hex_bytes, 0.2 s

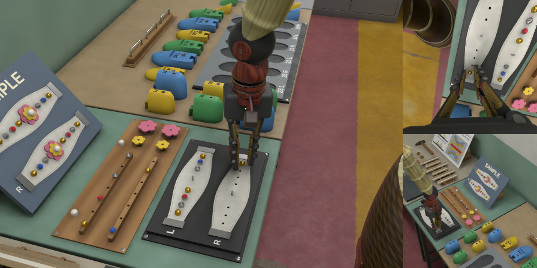R 89 613 704, 1 100 4, -100 1 -3, 21. Camera 651, 0 62 79, 100 0 0

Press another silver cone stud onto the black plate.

7FE803770800800800D7E
